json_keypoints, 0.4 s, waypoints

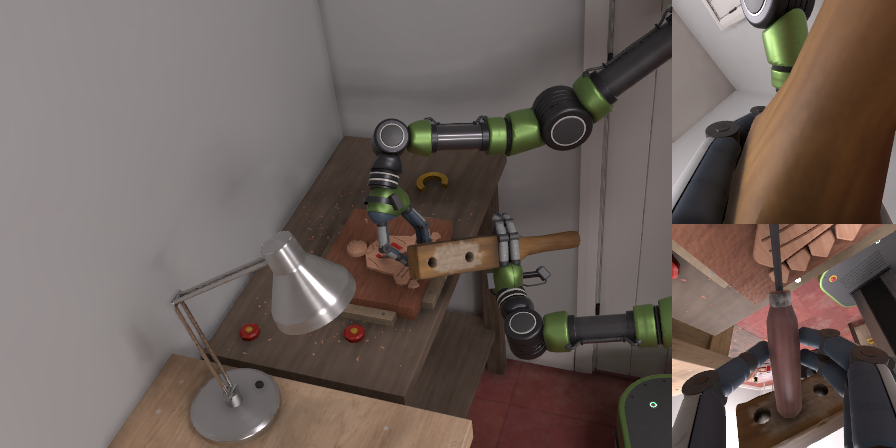R 689 31 137, -37 39 -84, -73 -69 0, 22, tips 0 -19 145, 12 20 145, -12 19 145. L 515 -10 180, 8 -70 71, 30 -66 -69, 0, tips 0 1 142, 12 -1 144, -12 -9 142. Base. Camera 519 1300 1275, 19 -76 -63, -98 -11 -16
{"right": {"points": [734.2, -16.0, 237.4, 704.5, 45.7, 136.7, 674.2, 16.9, 136.7], "thumb": [0.0, -19.3, 144.6], "index": [11.5, 19.7, 145.2], "middle": [-11.5, 19.4, 145.5]}, "left": {"points": [506.1, 74.3, 95.1, 518.2, -16.8, 172.9, 512.3, -3.6, 186.7], "thumb": [0.0, 1.0, 141.9], "index": [11.5, -1.4, 143.5], "middle": [-11.5, -8.9, 142.1]}, "base": [0.0, 0.0, 0.000]}

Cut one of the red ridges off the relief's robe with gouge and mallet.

{"right": {"points": [733.1, -18.4, 234.1, 697.2, 38.0, 133.6, 677.8, 19.5, 133.7], "thumb": [0.0, 4.7, 133.9], "index": [11.5, -0.5, 137.0], "middle": [-11.5, 0.7, 137.5]}, "left": {"points": [474.8, 96.3, 118.1, 493.4, 5.9, 195.5, 481.0, 15.9, 207.6], "thumb": [0.0, -17.4, 129.5], "index": [11.5, 13.7, 136.3], "middle": [-11.5, -1.4, 139.1]}, "base": [-0.1, -0.1, -0.002]}
